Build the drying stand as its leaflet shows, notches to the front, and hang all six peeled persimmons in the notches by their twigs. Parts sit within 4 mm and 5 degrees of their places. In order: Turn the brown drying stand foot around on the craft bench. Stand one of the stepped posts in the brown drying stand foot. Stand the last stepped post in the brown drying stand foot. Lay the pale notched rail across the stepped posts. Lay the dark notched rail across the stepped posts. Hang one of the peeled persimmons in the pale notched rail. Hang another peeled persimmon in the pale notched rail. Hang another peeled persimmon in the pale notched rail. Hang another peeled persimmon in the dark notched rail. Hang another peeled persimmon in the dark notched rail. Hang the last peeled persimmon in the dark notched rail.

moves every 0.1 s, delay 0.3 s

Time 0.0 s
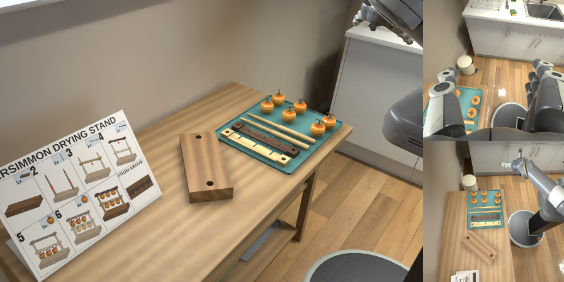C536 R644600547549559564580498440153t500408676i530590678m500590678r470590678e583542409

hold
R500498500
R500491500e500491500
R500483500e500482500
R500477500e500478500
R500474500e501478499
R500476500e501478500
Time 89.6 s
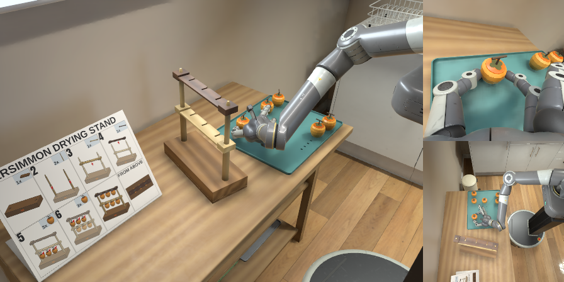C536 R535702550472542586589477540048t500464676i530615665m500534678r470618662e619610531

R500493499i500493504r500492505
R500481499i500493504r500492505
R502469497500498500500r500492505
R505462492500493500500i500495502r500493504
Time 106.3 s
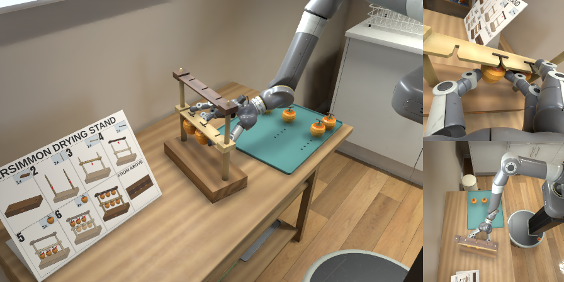C536 R499674496413537469456469584047t500464676i530594676m500533678r470598675e598558526

Rt500501500m500499500
Rt500498500m500501500
Rt500497500m500503500
Rt500496500m500504500
Rt500495500i500509496m500505500r500508496
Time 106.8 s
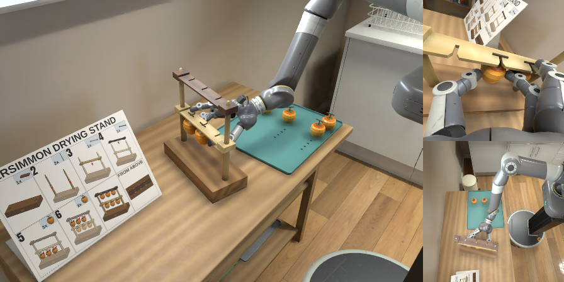C536 R499674496413537469456469584050t500462676i530594676m500535678r470598675e598558526

Rt500497500i500519490r500516491
Ri500518490r500516490
Ri500516490r500511492
Ri500513491r500505496
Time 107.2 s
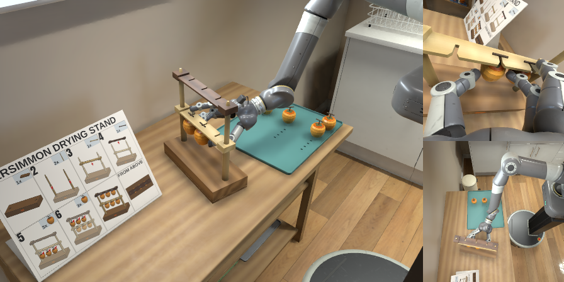C536 R499674496413537469456469584058t500458676i530607670m500539678r470609670e598558526

R506500502i500511492r500506495
R516500506r500514488
R528499513t500495500m500505500r500513489e513493508
R537497521500501500500i500502498
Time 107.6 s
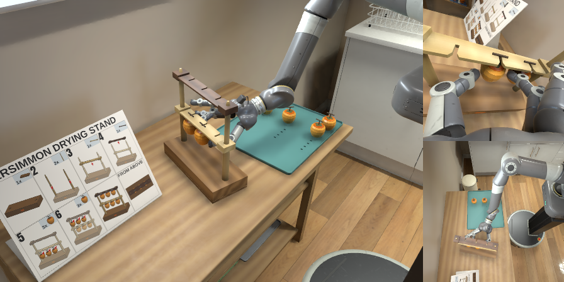C536 R501674496413537469456469584059t500458676i530623659m500540678r470613667e599557527

R531496525498505499500r500505496
R514496525495511498500r500504496
R500496522494515498500
R495497521494517498500i500503497r500501498
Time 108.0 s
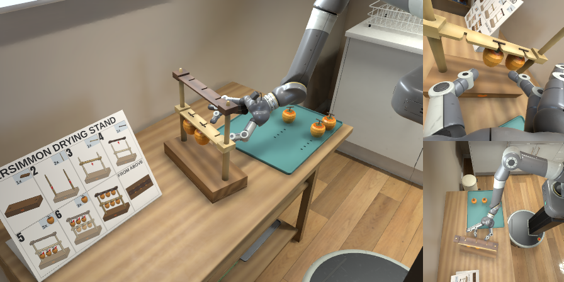C536 R513673504412538472459470586067t500454676i530623659m500544678r470622659e607554531

R496498521494517498500
R499499522494517497500
R501499522494517497500r500501500
R503500522495517497500r500500501e501498500
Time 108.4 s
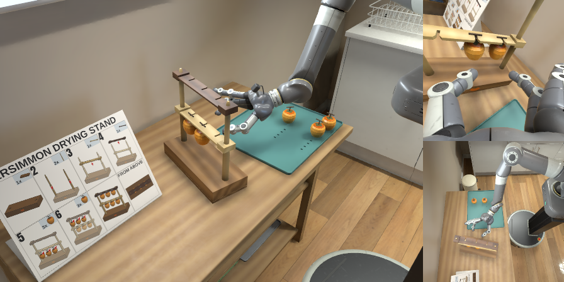C536 R512672516408539493484481597068t500454676i530622659m500544678r470624657e611553534

R505501522495518497500r500500501e501497500
R508503521496518497500e501497500
R511503520496517497500e500497499
R512503520496517497500
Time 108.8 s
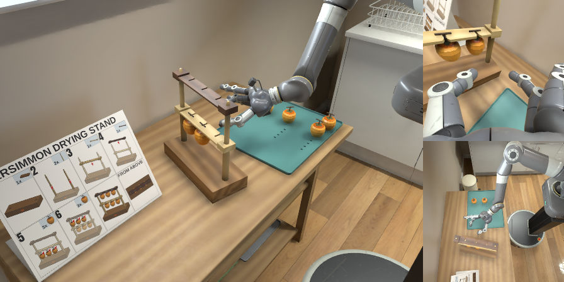C536 R514672526411544513510490599068t500454676i530622659m500544678r470625657e613552535

R514504519496517496500r500501499
R517505519496518496500
R520505518496518496500
R522505516496517496500r500502498
